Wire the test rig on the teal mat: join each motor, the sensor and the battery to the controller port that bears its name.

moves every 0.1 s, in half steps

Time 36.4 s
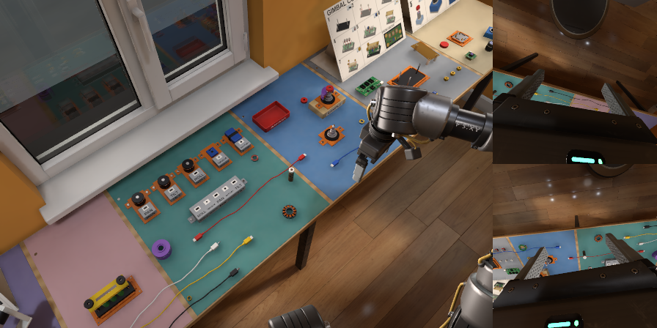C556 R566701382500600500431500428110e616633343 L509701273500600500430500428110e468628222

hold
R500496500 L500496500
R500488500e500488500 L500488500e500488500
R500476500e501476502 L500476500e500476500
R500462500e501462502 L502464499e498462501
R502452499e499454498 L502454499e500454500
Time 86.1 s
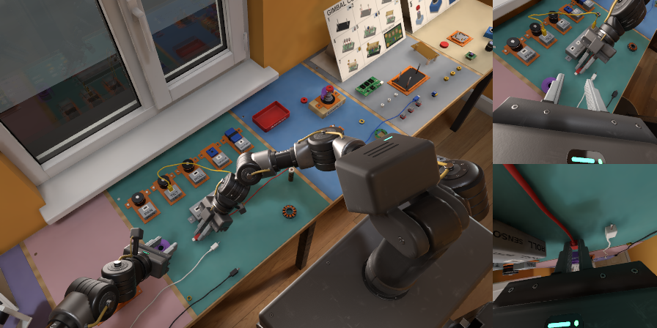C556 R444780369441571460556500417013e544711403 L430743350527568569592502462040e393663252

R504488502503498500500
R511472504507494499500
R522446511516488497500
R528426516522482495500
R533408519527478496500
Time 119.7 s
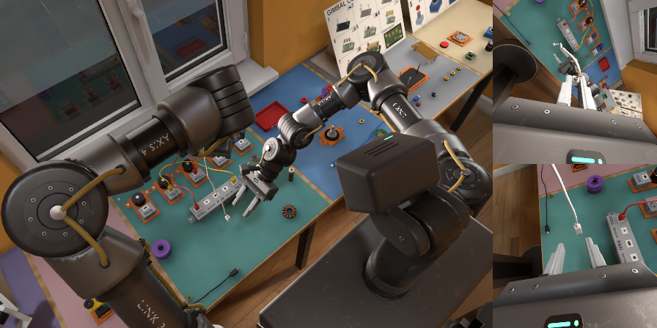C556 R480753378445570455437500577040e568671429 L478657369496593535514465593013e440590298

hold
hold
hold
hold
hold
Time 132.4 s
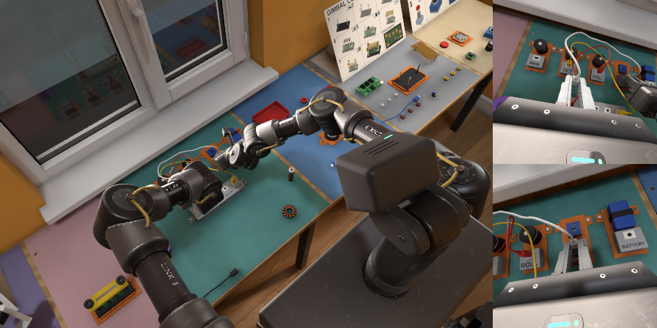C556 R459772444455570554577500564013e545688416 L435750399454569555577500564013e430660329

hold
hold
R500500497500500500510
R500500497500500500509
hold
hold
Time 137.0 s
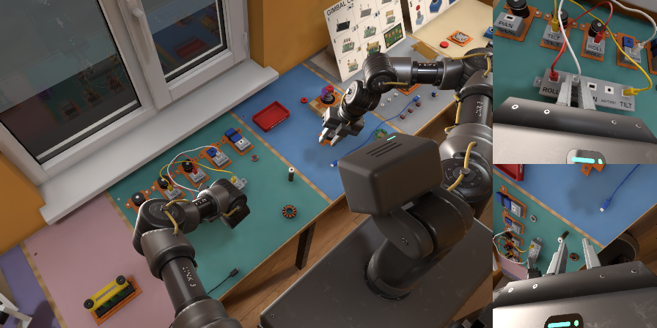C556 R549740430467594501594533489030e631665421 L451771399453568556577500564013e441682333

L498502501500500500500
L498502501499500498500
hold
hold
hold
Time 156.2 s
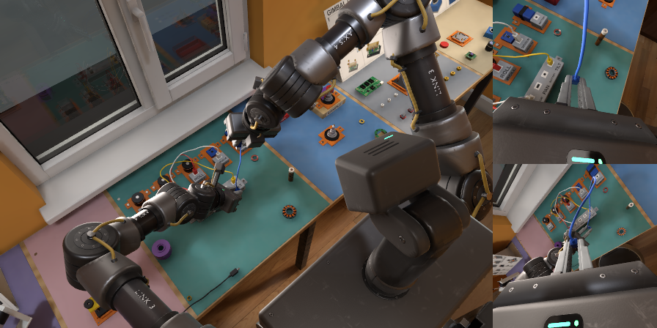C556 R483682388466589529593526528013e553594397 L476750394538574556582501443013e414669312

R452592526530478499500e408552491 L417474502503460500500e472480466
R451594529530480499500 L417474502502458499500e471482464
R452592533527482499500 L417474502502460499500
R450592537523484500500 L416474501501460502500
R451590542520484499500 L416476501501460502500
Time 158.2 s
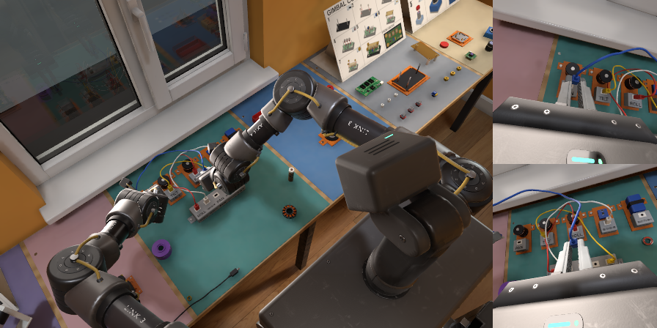C556 R452750412455570555577500564013e520659403 L400757394455571554578501563013e409675304

L493560503
L497542503
L500524503
hold
L502504499
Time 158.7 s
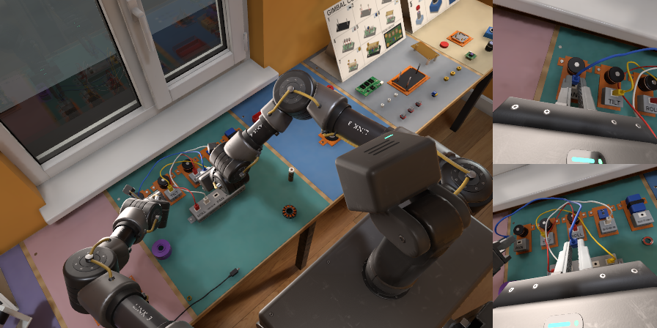C556 R452750412455570555577500564013e520659403 L399767395455571554577501564013e412682306

hold
hold
L500498500
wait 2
L500502500
L500506500
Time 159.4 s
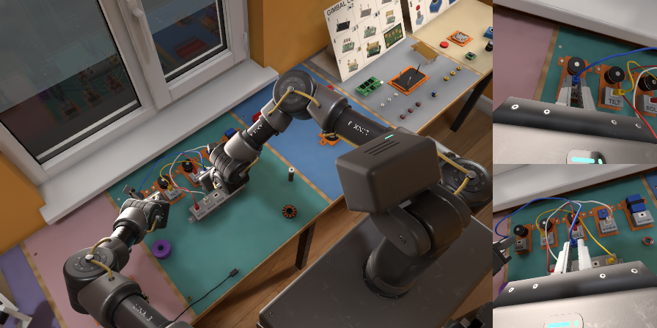C556 R452750412455570555577500564013e520659403 L399767395455571554577501564013e412682306

L502510499
L502510499
L502510499
L502512499
L500512500
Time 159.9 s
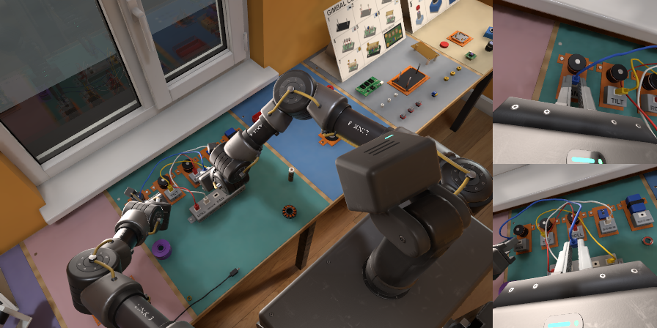C556 R452750412455570555577500564013e520659403 L399770395455571554577501564013e413683306

L500512500
L500512500
L501514502
L500516500500500500500
L500520500
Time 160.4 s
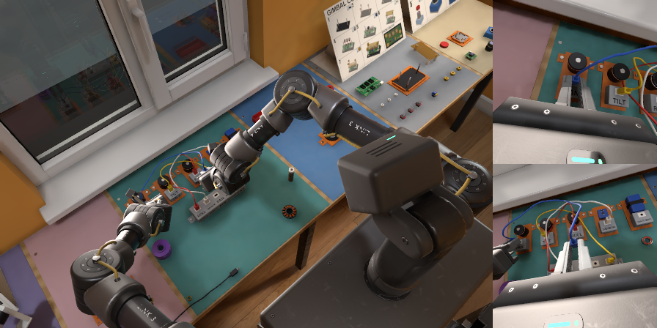C556 R452750412455570555577500564013e520659403 L399771395454570555577501564013e414685306

L500524500
L500526500
L500528500
L498502501499500498500
hold
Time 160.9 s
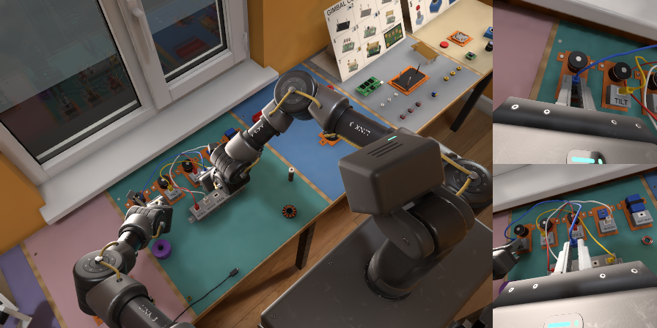C556 R452750412455570555577500564013e520659403 L399772395454570555577500564013e414686306

hold
hold
hold
hold
L500500500
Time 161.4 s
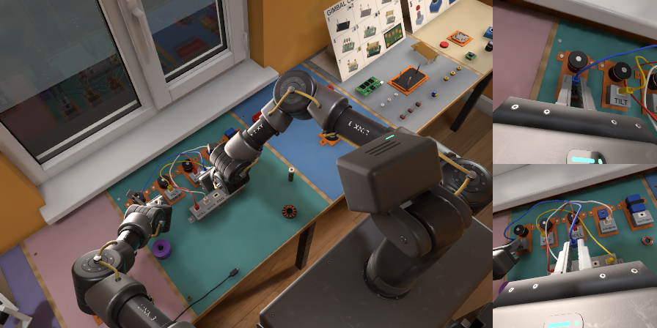C556 R452750412455570555577500564013e520659403 L399772395454570555577500564013e414686306

L500498500
hold
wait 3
L500498500500500500510
L500498500500500500509
hold
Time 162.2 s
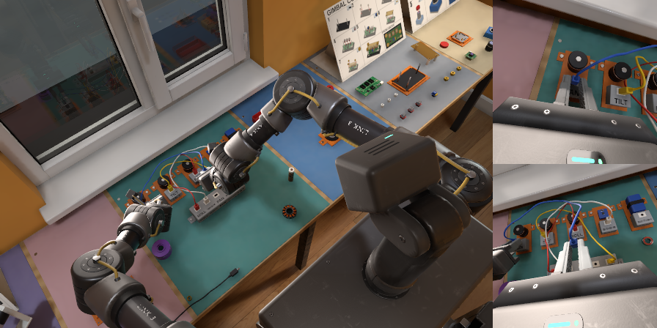C556 R452750412455570555577500564013e520659403 L399772395454570555577500564022e414686306

hold
L502494496
L507486492
L513470482499500498500
L518454468499498496500
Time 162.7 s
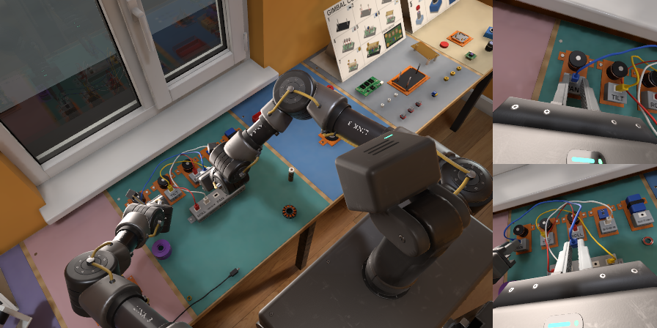C556 R452750412455570555577500564013e520659403 L401768393455571554577500564022e412684305

L515436455498494491500
L511424440499490486500
L503416433499484480508
L497414426497482474500e462442443
R502500499 L497420423495478471500
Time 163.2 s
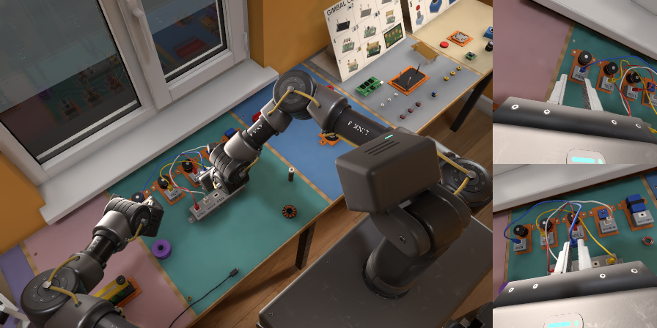C556 R452750412455570555577500564013e520659403 L402749377461578549569489572030e402673292

R505500496 L503432423495478468500
R510506487 L518454424495476468500
R518512475 L530472425497476467500
R525528467 L542488425495476465500
R526546466 L548498426495476465500
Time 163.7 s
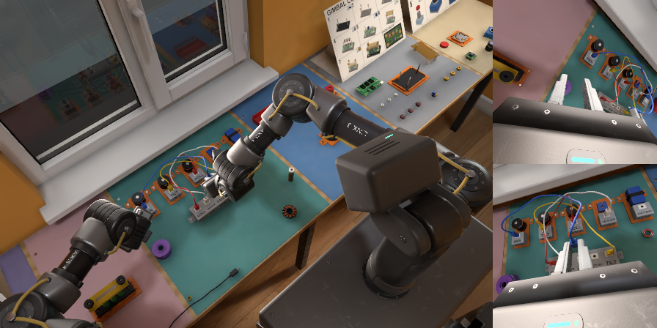C556 R456754407455570555577500564013e520661403 L409740359475588541548475584030e397665280

R520560474 L552500427495476465500e487488459
R512564486e506564498 L555502428495476465500e489492455
R505552496e512556503 L553500429495476465500
R503536500e510536502 L555500428495476465500
R502520499e502514499 L552500430494476467500
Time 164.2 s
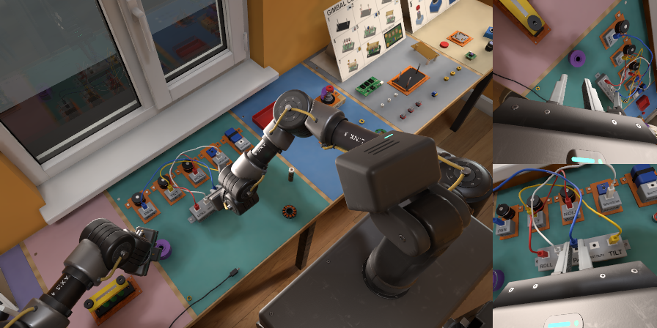C556 R458767405455570555577500564013e521674402 L422740341493593535522467592030e394664268

L548500436496480470500
L537500450496484475500
L526500466496488483500
L516500482498494488500
L509500492
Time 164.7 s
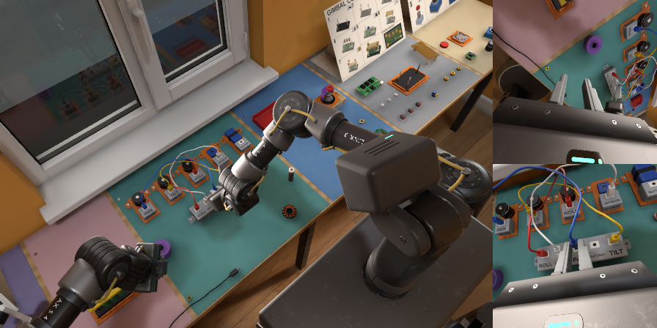C556 R458767405455570555577500564013e521674402 L429740332505594533506467594030e393665259

hold
hold
hold
R500502500 L500500500
R502506499
R502510499
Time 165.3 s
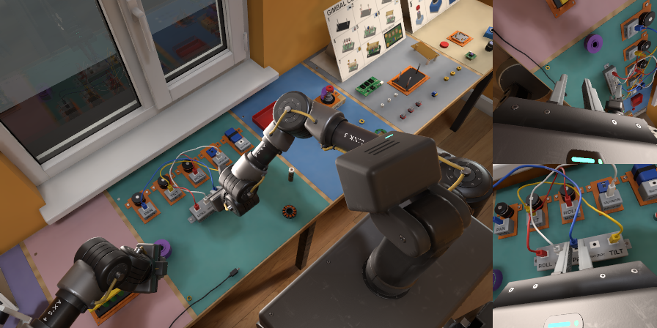C556 R458767404455570555577500564013e521674402 L429740332505594533506467594030e393665258

R502512499e508518504
R500512500e508518504
R501512502e512522506
R501510502e508518501
R502512499
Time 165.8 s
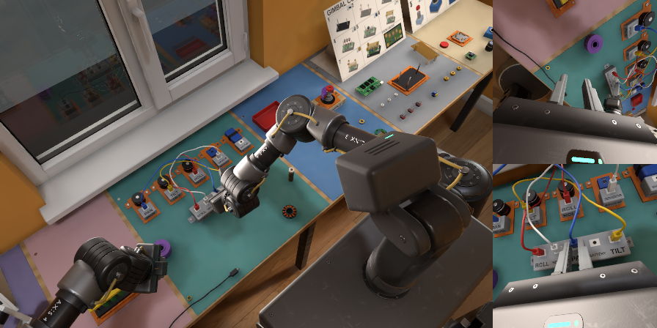C556 R458770404455570555577500564013e523679402 L429740332505594533506467594030e393665258

R500514500
R500516500
R501520502
R501522502
R501526502
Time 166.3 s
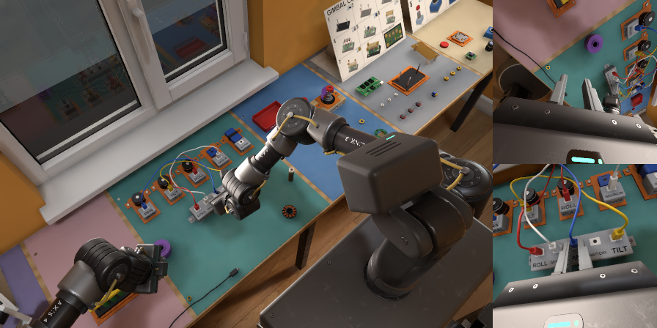C556 R458772404454569556577500564013e523680402 L429740331505594533506467594030e393665258

R498502501500500500500
R500502500499500498500
hold
hold
hold
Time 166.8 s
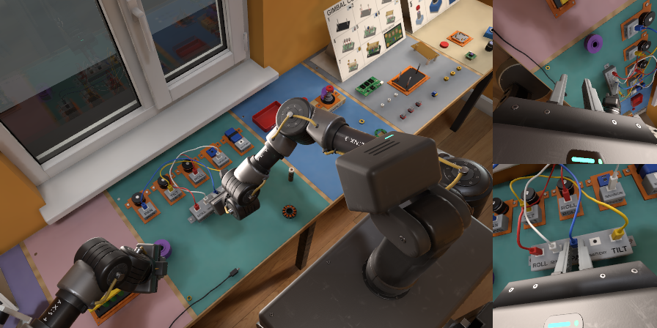C556 R458772404454569556577500564013e523680402 L429740332505594533506467594030e393665258

hold
R500502500497500500500
R500500500
R500498500499500498500
R500496500
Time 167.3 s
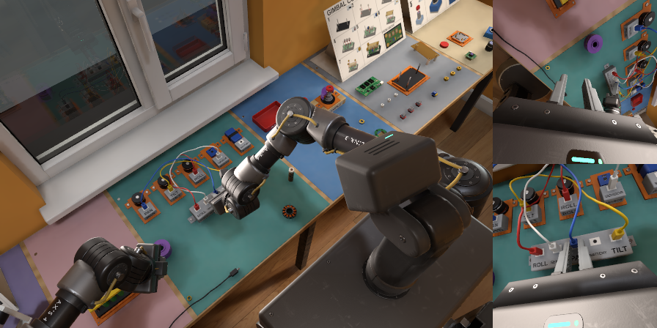C556 R458772404455570555577500564013e523680402 L429740332505594533506467594030e393665258

hold
hold
R500496500500500500510
R500496500500500500509
hold
hold
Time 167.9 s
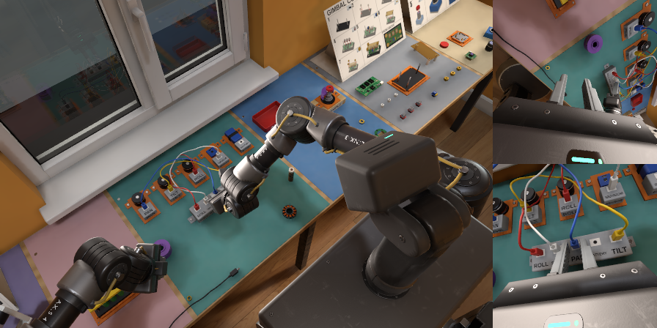C556 R458772404455571555577500564022e523680402 L429740332505594533506467594030e393665258

R503500497
R506494495 L500500500500498497500
R510484490 L503500500499494493500
R518466481500498500500 L503500500499488486500
R527450473500494500518 L504500499498484478500
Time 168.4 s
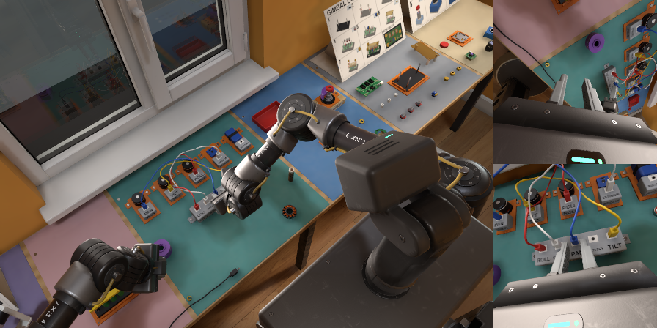C556 R461767402455571554576500564022e523678403 L429740332510594533499467594030e393665257

R538436467500488500500 L504498499499480473500
R545430467500482500500 L507498499498478468500
R554432475500474500500 L507498502497478467500
R561442490500468500500 L508498501497478467500
R566456509500464500500e600444574 L515500503498476468500
